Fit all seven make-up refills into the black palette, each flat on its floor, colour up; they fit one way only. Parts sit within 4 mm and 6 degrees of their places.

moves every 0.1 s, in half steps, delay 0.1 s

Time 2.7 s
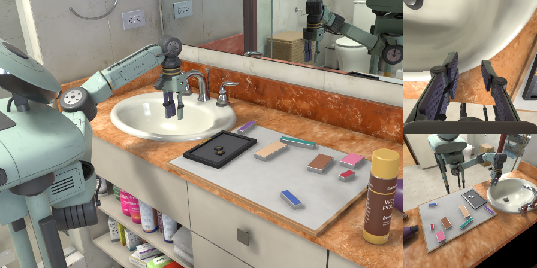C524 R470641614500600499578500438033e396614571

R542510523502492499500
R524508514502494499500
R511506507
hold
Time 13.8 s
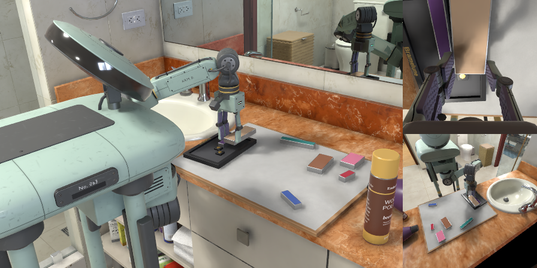C524 R512645571501600500574499433046e428618564

R438510533501494502500e449504476
R461506521501494502500e463488475
R479504512e478484480
R491502505e489490487
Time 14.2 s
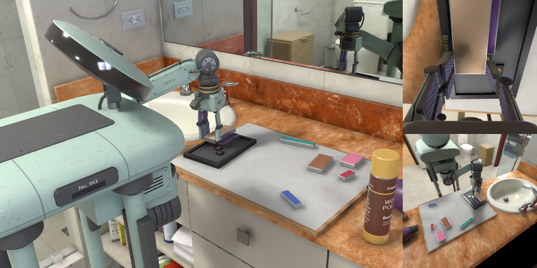C524 R499647579500600500577500437046e417620559

hold
hold
hold
R500502500
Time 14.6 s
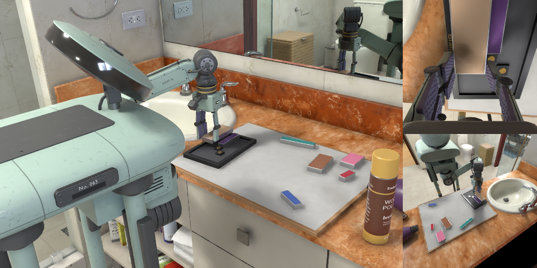C524 R497647579500600500578500437046e416618557

R501504502499498498500
R501508502
R500508500
R499510498
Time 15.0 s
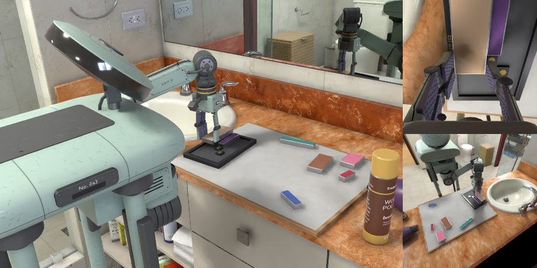C524 R497648579500600500578499438046e416619558

R502512499
R502512499
R500510500
R500510500
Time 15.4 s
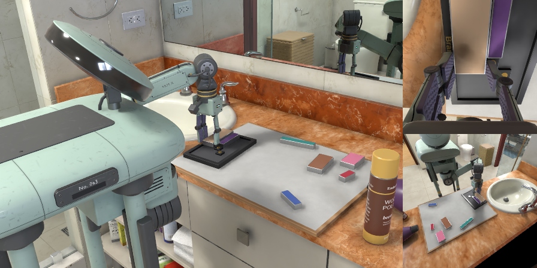C524 R498651579500600500578499438046e415620558

R501508502
hold
R500502500
hold
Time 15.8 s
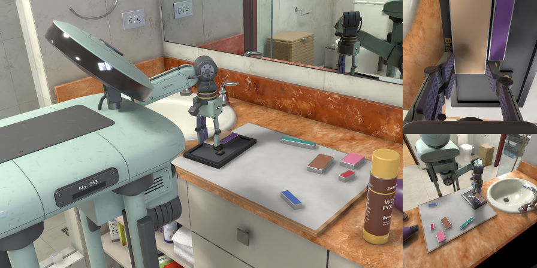C524 R498652579500600500578499438046e415621558

R500500500
R500500500500500500510
R500500500500500500505
hold
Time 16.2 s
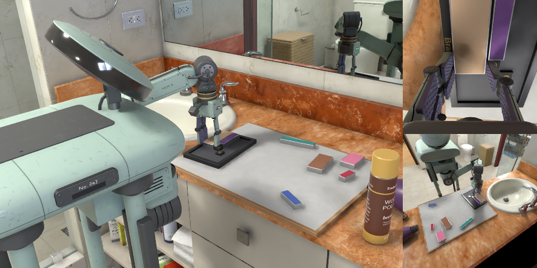C524 R498652579500600500578500438049e415621558

hold
hold
hold
hold
hold
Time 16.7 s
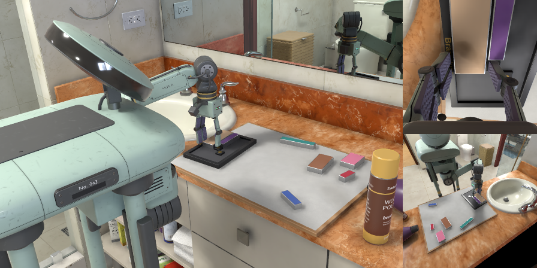C524 R498652579500600500578500438056e415621558

hold
R500494500
R501488497500500500530
R508482486500504500500
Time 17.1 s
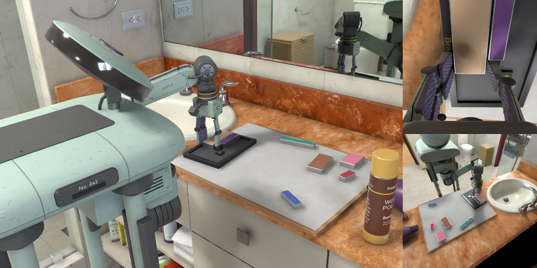C524 R498652579500600500578500438051e415621558

R518480472500508500500e512480498
R531482450501510502500
R542488429500512500500
R550494416500514500500e538494518
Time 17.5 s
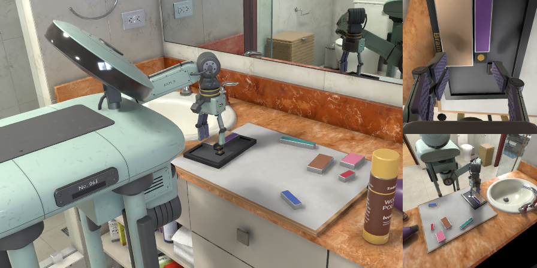C524 R501648574500600500575500434070e418618558

R553498412500514500500e545490518
R555500412500514500500e555494522
R554500410498514501500
R552500411497514499500
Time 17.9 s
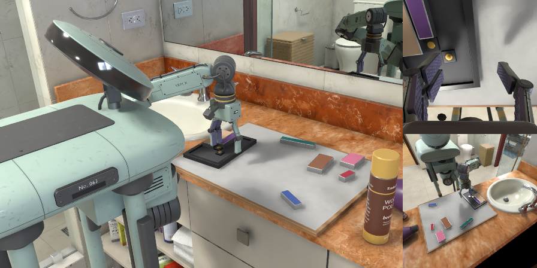C524 R513647555500600501568501427081e427615562

R554500408497516499500
R554500410499516498500e577486512
R555502412500514500500e588494515
R555502412500514500500e599502515
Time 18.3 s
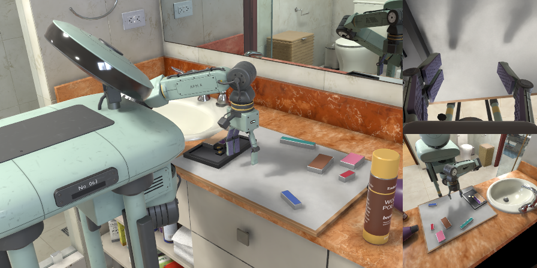C524 R524647536500600501559500420081e442611565

R554500410497514499500e604504511
R555500412497514499500e610508504
R554500410499514498500e613508495
R554504410499514498500e608500482
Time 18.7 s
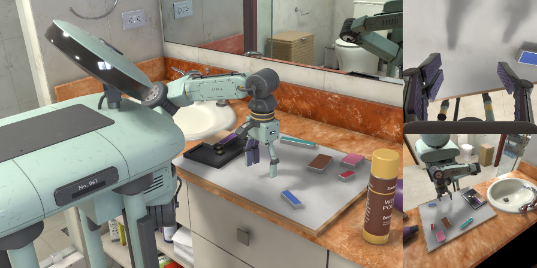C524 R536647517500600500551500414081e465611567

R551506413498514501500e607508478
R545510426498516501500e594512478
R536512442499514498500e569508479
R522508462499510498500e539500484
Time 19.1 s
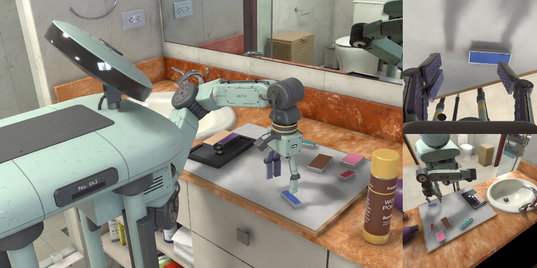C524 R547649499499600500541501409081e487613562

R513506478499506498500
hold
hold
R500500500
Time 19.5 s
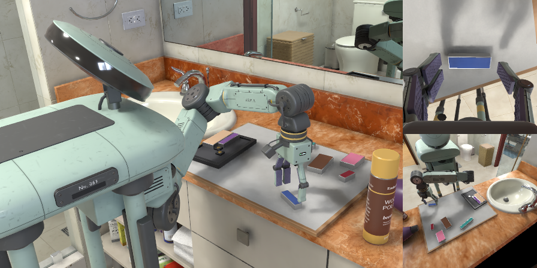C524 R550650494500600500536500407081e493613560

hold
R500502500
R498512501
R498522501
R498524501
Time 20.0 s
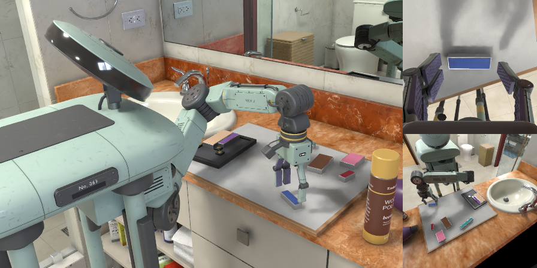C524 R550651494500600500537500407081e493613560

R500520500500500500487
R500512500
hold
R500502500
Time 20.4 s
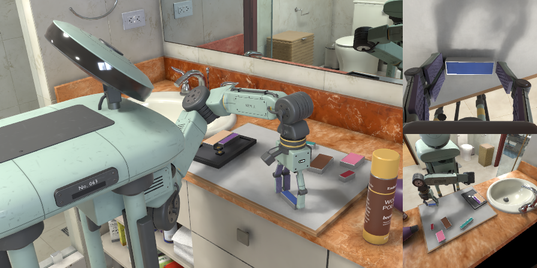C524 R550655494500600500537500407074e493615561

R500502500500500500492
hold
hold
hold
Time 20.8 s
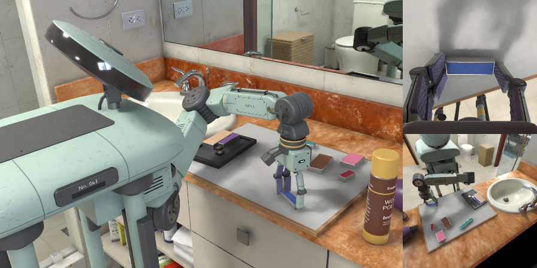C524 R550655494500600500537500407070e493615561

R500500500
R500488500
R498474501500502500500
R496464506500510500500
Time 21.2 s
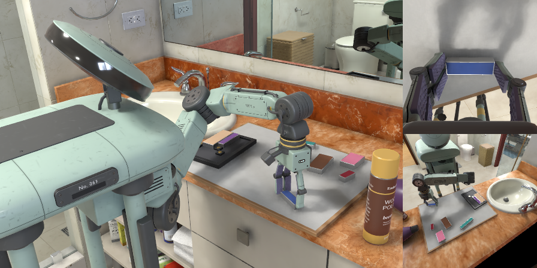C524 R550654494500600500537500407070e493615561

R492462514500518500500
R484468525500528500500
R476478534500536500500
R472490540501540502500e479526523
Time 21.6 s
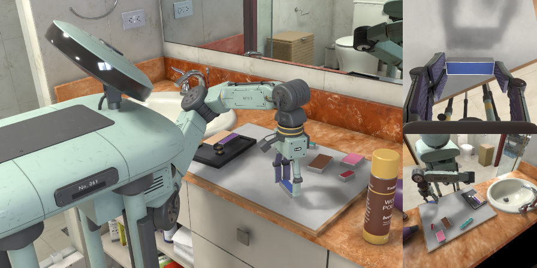C524 R548647497501600500525500403070e492615562

R471496543501540502500e473528525
R471500543501540502500e459514521
R470500545500540500500e440496518
R471500543500538500500e440494516
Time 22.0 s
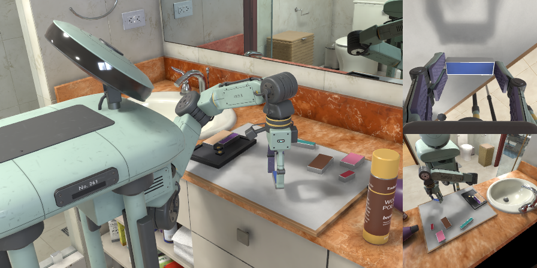C524 R542646506500600500495500400070e486620567

R471500543500540500500e443498512
R471500543503540501500e449504512
R470500545503540501500e447504511
R472500544500538500500e441498507
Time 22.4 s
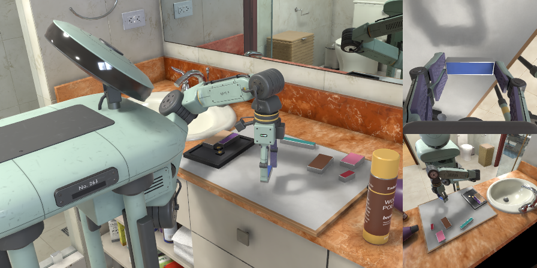C524 R536646515501600500466500406070e473620570

R472500544500540500500e437496504
R471500543500540500500e444502504
R471500543501540502500e445502501
R470500545501540502500e439496497
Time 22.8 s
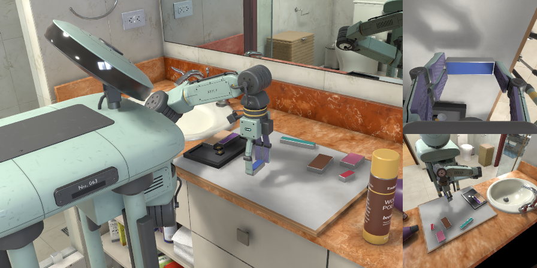C524 R529646524501600500441500419070e461621571

R470498545503540501500e435490492
R471498543502540499500e442496493
R471500543500540500500e447502494
R470500545500540500500e446502492
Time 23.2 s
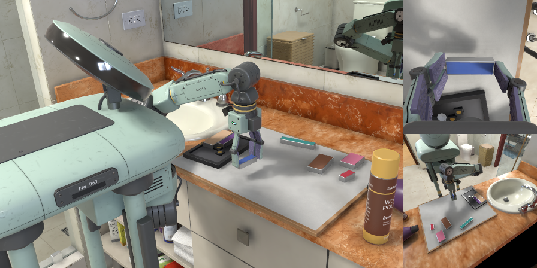C524 R523646533500600500420501440070e448620570

R470500545501540502500e446498488
R471500543501540502500e454500489
R471500543500540500500e455502489
R471500543500540500500e451496484
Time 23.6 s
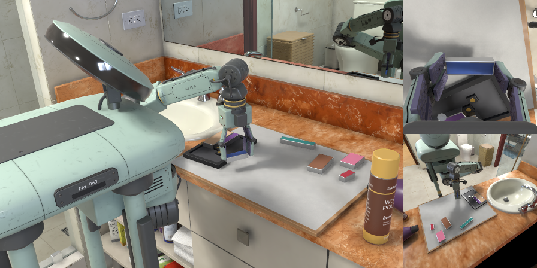C524 R516646543500600500406500466070e437620568

R471500543502538499500e458500485
R471500543502538499500e460500485
R472500544500540500500e458492479
R470500545501540502500e463492480
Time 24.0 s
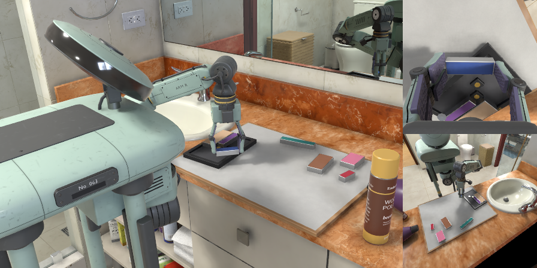C524 R510646552501600500400501494070e428621565

R469498543503542501500e466498483
R471500543502540499500e470504488
R472500544500540500500e471500485
R470504545500540500500e471502485
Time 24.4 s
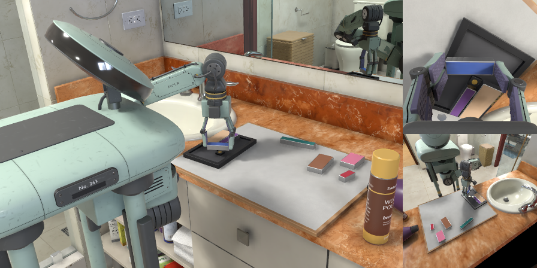C524 R504646561500600501403500523070e421620561

R471506543500540500500e473500484
R475508537500540500500e478500487
R482508528501538502500e483496487
R487506517503530501500e487492488
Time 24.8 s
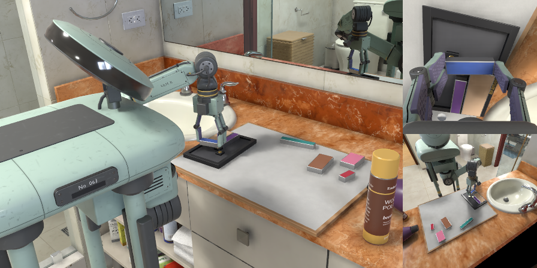C524 R498647570500600500413501550070e415620558

R493504509502516499500e490492489
R497502503500508500500e495494493
hold
hold
